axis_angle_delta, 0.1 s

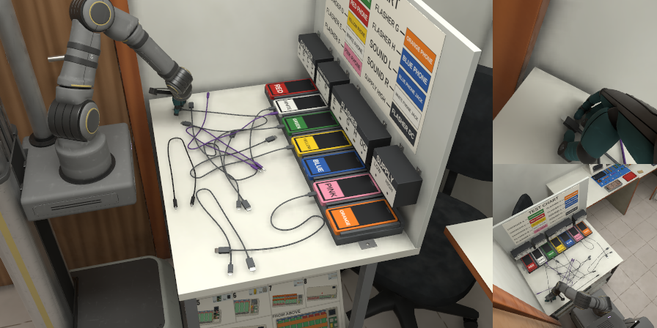R 336 279 797, -16 6 -98, 35 94 0, 12, tips 14 22 90, 14 56 91, 6 37 62. Base. Camera 255 -1138 1760, 16 74 -65, 97 -22 -1

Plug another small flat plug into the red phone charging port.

position: 0.0 0.0 -0.2; rotation: -0.80 0.50 -0.33 0.1; gripper: 1.0; thumb: 0.0 0.2 0.0; index: 0.0 -0.3 0.0; middle: 0.0 0.0 -0.1
